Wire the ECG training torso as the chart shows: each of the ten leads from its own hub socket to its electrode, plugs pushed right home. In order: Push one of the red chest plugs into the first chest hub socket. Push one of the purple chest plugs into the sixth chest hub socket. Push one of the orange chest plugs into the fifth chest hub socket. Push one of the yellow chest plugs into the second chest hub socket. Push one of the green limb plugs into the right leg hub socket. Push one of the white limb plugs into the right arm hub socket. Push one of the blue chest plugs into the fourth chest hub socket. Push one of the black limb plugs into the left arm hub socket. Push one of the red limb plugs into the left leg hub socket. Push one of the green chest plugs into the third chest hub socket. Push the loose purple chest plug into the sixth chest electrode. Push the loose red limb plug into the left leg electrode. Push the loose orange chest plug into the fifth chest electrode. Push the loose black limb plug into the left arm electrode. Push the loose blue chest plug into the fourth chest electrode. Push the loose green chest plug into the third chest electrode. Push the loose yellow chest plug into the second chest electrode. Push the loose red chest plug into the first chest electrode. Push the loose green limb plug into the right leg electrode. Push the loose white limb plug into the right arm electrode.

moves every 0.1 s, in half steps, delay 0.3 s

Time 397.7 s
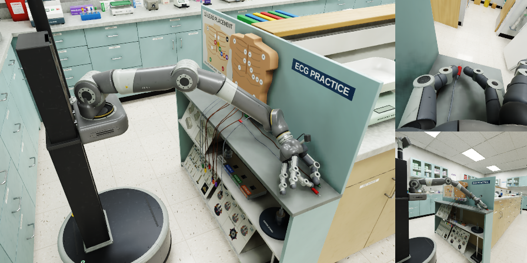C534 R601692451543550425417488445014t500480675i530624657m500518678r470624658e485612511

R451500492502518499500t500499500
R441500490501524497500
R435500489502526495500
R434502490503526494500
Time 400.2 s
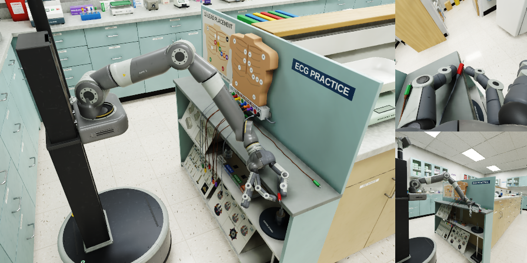C534 R567697445536545418411543484017t500478676i530625657m500519678r470625657e480592522

R497500506
R496500505
hold
R498500501501502502500
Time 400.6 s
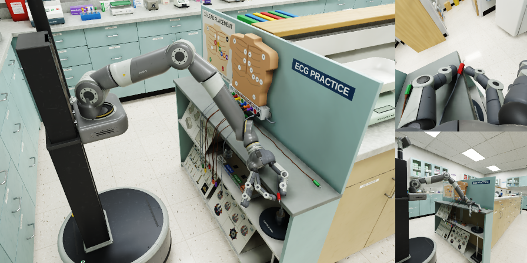C534 R567697446535545418411543485017t500479676i530625657m500519678r470625657e480592522

hold
R500500500500500500500
hold
hold
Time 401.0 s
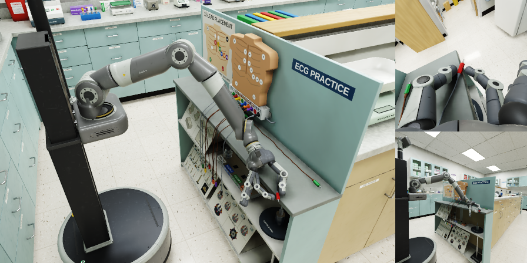C534 R566697446534546418410542486017t500479676i530625657m500519678r470625657e480592522

Rt500504500m500495500
Rt500505500
Rt500505500m500494500
Rt500501500m500499500
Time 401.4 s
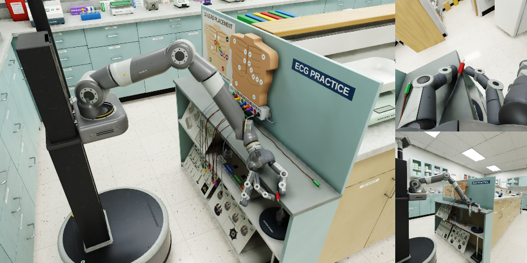C534 R566697446534545418410542486015t500480676i530625657m500518678r470625657e480592522

Rt500510496i500497503m500483493r500497503
Rt500520490i500493506m500468482r500494506
Rt500528485i500493506m500458474r500493506
Rt500526486i500492506m500460475r500492506
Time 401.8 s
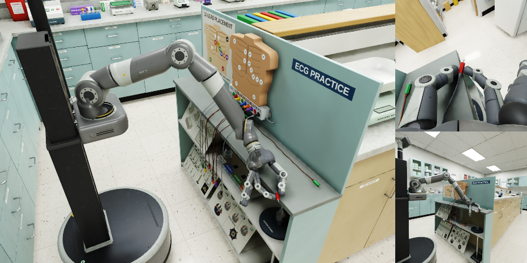C534 R566697446534545418410542486009t500483676i530624657m500515678r470624657e480592523

Rt500526487i500492506m500459475r500492506
Ri500492506r500492506
Ri500492505r500492505
Ri500492505r500492505
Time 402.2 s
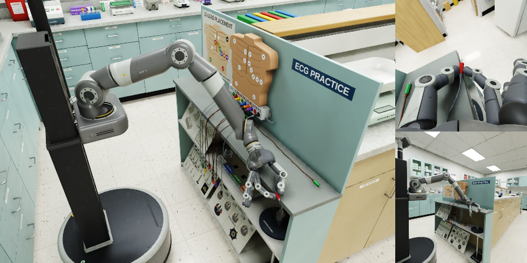C534 R566697446534545418410542486005t500485674i530613666m500513678r470614666e480592522

Ri500492505r500492505
Ri500492505r500492505
hold
hold
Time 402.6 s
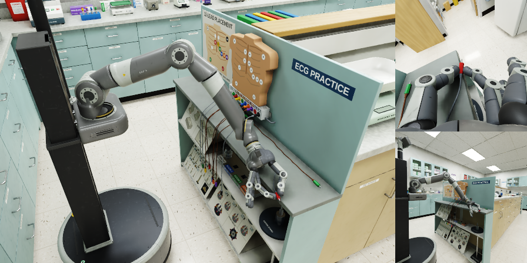C534 R566697446534545418410542486005t500485674i530605672m500513678r470605671e480592522

R503482505498498501500
R505458513496494500500
R509430522494492501500e480452508
R513412529492490502500e473444509
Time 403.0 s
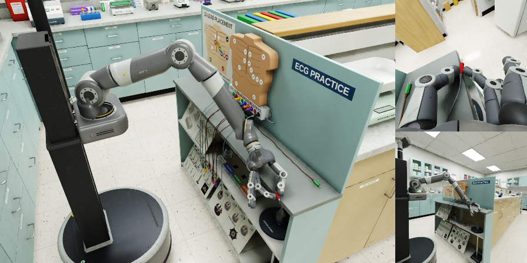C534 R567695447535545418410542484005t500485674i530599675m500513678r470600675e480591523

R515402533490488503500e470440516
R515400533489488501500e466440518
R515398533489488501500e465442514
R515400533490488503500
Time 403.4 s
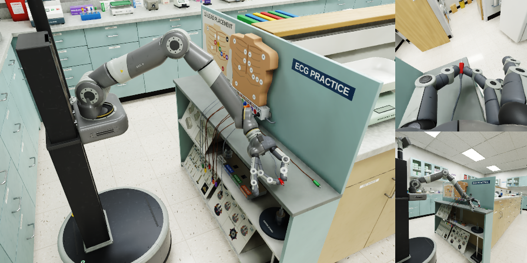C534 R569678452541541418411539475005t500485674i530599675m500513678r470599675e474579526

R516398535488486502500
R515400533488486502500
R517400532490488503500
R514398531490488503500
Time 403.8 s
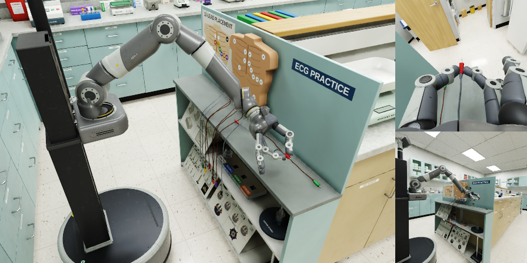C534 R573655460549535420414536463005t500485674i530599675m500513678r470599675e466566529

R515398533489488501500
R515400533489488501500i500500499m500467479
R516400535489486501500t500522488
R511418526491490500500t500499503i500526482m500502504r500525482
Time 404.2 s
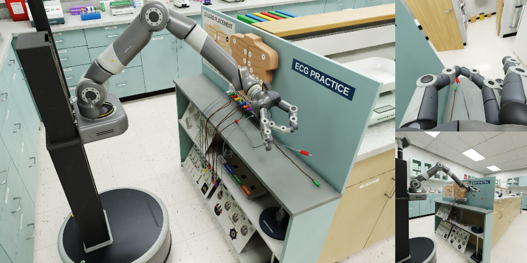C534 R576629468557529423418530451000t500489673i530599675m500506675r470599675e456556530

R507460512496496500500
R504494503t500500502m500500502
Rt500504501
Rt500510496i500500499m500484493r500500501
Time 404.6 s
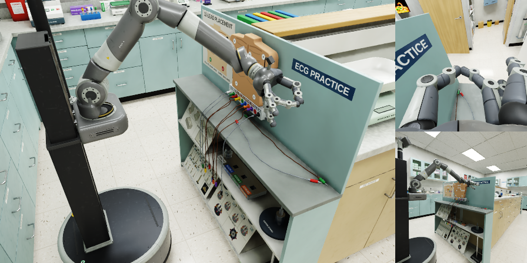C534 R578616473561526425421526445000t500488675i530619662m500508678r470617663e450550530

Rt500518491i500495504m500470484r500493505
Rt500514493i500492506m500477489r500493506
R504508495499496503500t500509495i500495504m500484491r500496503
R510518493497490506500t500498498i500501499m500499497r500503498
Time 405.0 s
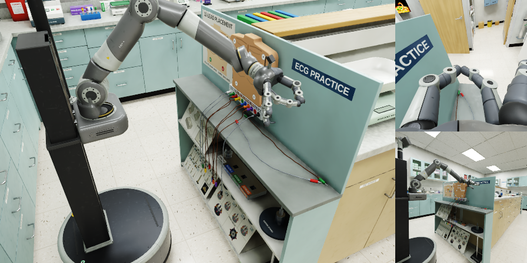C534 R579616473561525425421527445000t500490676i530621660m500507678r470619661e450550530

R518534486493484513500t500488500i500507495m500513500r500506495
R526546480491478518500t500486500i500507494m500516501r500507495
R530556475491472521500t500489501
R531560477491470521500m500506501
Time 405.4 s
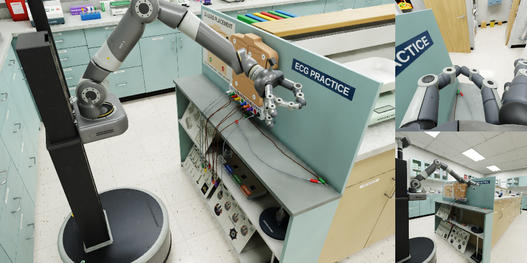C534 R581620471565527428424521439000t500486675i530620661m500509677r470621660e452551529

R526570480491468521500t500498500
R523584483491468521500
R514596488490470516500
R505604497491474514500t500501500
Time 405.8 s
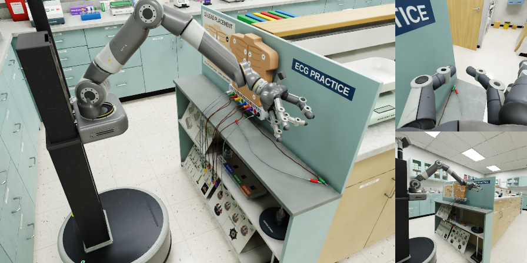C534 R588634467574533441437504423023t500476676i530624657m500522678r470624658e457556524

R496610502494476510500m500499499
R494610505495478507500
R491608505497480506500m500499500
R492604506496480505500
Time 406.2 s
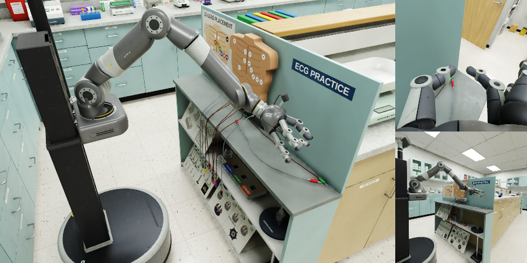C534 R590656466580538454453492412023t500476676i530625657m500522678r470623658e464563515

R494586505496482505500
R496564505497486504500
R497536504
R497514499
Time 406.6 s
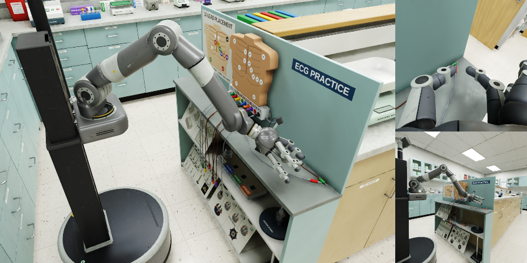C534 R588679467584540464466486407021t500477675i530625657m500521678r470623658e470574505

hold
hold
hold
R516506496500502500500m500498500
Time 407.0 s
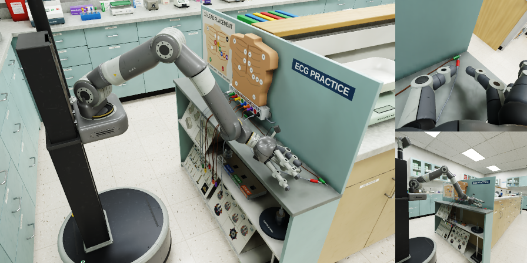C534 R588684467585540466469486406021t500477675i530625657m500521678r470623658e471577503

R534514491500506500500t500502500i500500501m500496499r500501499
R552524484499512503500t500507498i500496503m500488496r500498501
R563528478498514501500t500501500i500500501m500496499r500501499
R555530485500512500500t500506498i500496504m500491497r500500499
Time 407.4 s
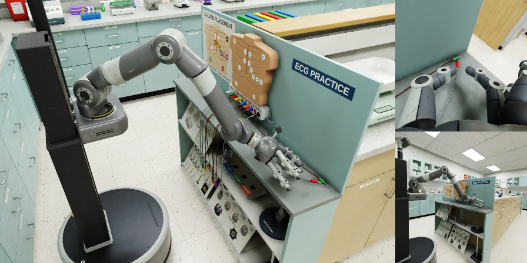C534 R592685466584540464467486407019t500477675i530625657m500519678r470623658e473580504

R539530488500510500500t500499501i500502498m500506502r500503497
R520528494r500505496
R505526497500504500500i500502498r500505496
R493516486500508500500i500503497
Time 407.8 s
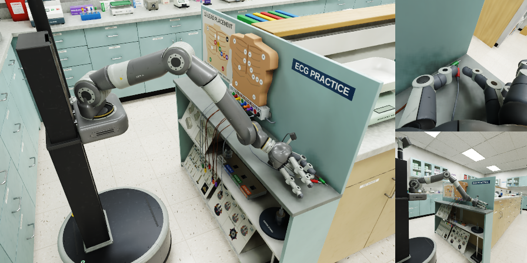C534 R603691462581541457459486410007t500481674i530623659m500512676r470618662e480593510

R487504475501516502500i500503497r500504496
R479500468502524504500i500505496
R476498467503530505500i500503497e504506534
R473498471505534504500r500501499e502504512
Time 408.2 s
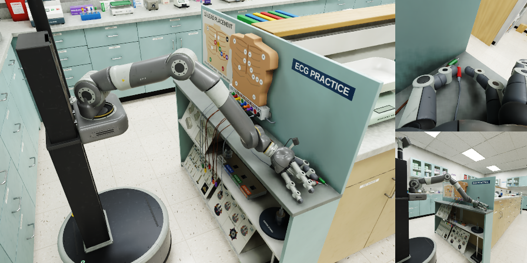C534 R603695459577541452453486413016t500479676i530620661m500519678r470623659e482597512

R474498475505536504500i500505496e500504500
R472500481505534504500i500505496
R475500486505530504500
R483500493502520504500i500503497
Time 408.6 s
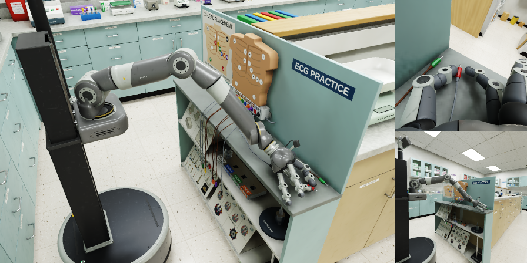C534 R597695452563545436434487426016t500479676i530620662m500519678r470625657e482598515

hold
R499500498
hold
hold
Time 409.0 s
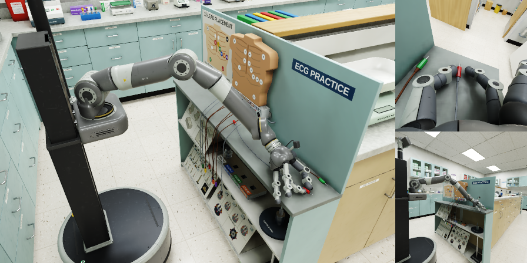C534 R593695450552548429424487436016t500479676i530624657m500519678r470625657e482599515

hold
hold
hold
hold
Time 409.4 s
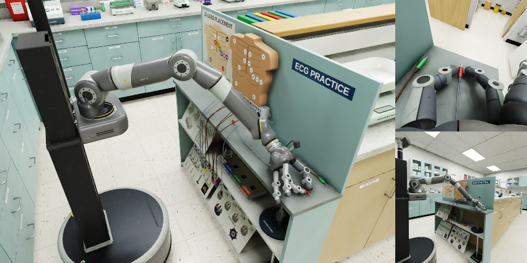C534 R593695450552548429424487436016t500479676i530625657m500519678r470625657e482599515

hold
hold
R492498506503510501500
R485498510504518500500
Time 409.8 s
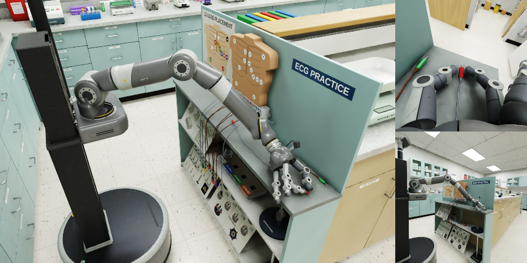C534 R593695450552548429424487436016t500479676i530625657m500519678r470625657e482599515

R476500506504518498500
R469502496505520497500
R456500489504526495500
R445500486503532494500
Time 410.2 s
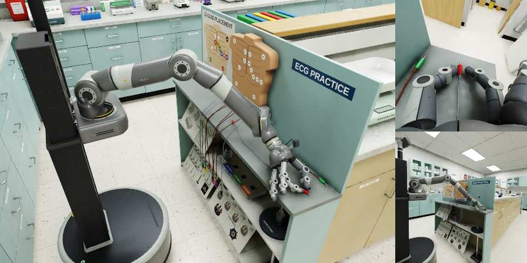C534 R590695451545549425418489443016t500479676i530625657m500519678r470625657e482599516

R441502486502534495500
R442502485501534497500
R449502489502530499500
R460500492501524497500
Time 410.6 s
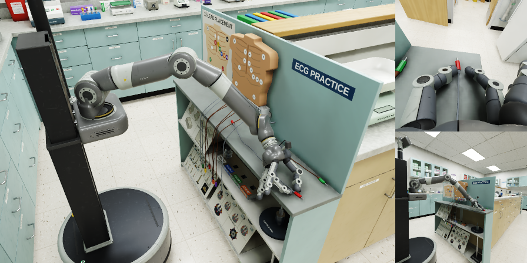C534 R578695448530550419407494463016t500479676i530625657m500519678r470625657e482598517

R474500493502514490500
R487504498504506482500
R492504497506502472500
R494504497507500467500
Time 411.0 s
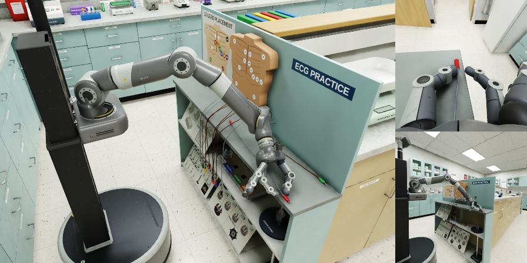C534 R569695446519550416402501479016t500479676i530625657m500519678r470625657e482597517

R492506497508500464500t500499500
R492506497506500465500
R492504497507500469500
R492504497507500474500
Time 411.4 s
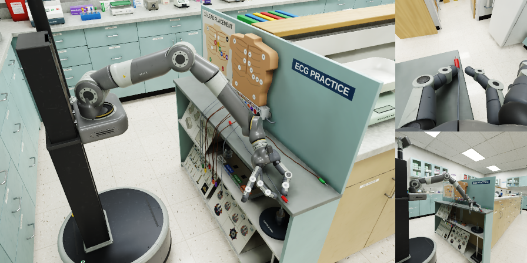C534 R568696445529549418405524480016t500479676i530625657m500519678r470625657e480592522

R495502498503500485500
hold
hold
hold
